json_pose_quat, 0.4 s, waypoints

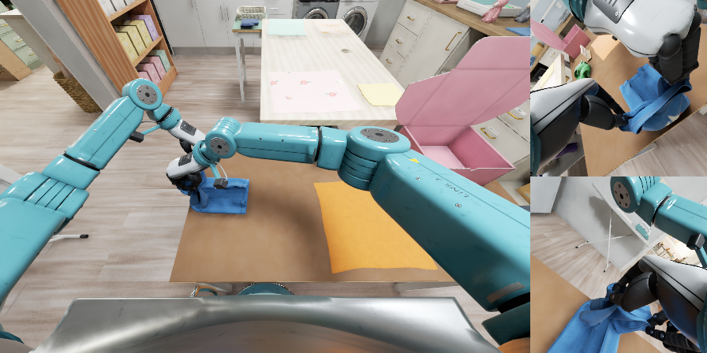R 407 219 932, 0 17 -99, 0 99 17, 0, tips 15 40 122, 17 54 123, 7 45 63. L 519 216 927, 1 17 -99, 0 99 17, 0, tips 14 -41 125, 16 -55 126, 7 -45 63. Base. Head 0 54. Camera 137 0 1363, 58 0 -81, 0 -100 0
{"right": {"position": [0.407, 0.219, 0.932], "rotation": [0.000, -0.002, -0.997, -0.083], "gripper": 0.000, "thumb": [0.015, 0.040, 0.122], "index": [0.017, 0.054, 0.123], "middle": [0.007, 0.045, 0.063]}, "left": {"position": [0.519, 0.216, 0.927], "rotation": [0.003, 0.002, 0.997, 0.083], "gripper": 0.000, "thumb": [0.014, -0.041, 0.125], "index": [0.016, -0.055, 0.126], "middle": [0.007, -0.045, 0.063]}, "base": [0.000, 0.000, 0.000], "head": [-0.001, 0.949]}

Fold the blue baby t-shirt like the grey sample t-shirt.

{"right": {"position": [0.405, 0.186, 0.919], "rotation": [0.000, -0.002, -0.988, -0.156], "thumb": [0.017, 0.053, 0.117], "index": [0.018, 0.042, 0.118]}, "left": {"position": [0.517, 0.188, 0.915], "rotation": [0.003, 0.002, 0.988, 0.156], "thumb": [0.017, -0.061, 0.116], "index": [0.020, -0.035, 0.117], "middle": [0.007, -0.045, 0.062]}}
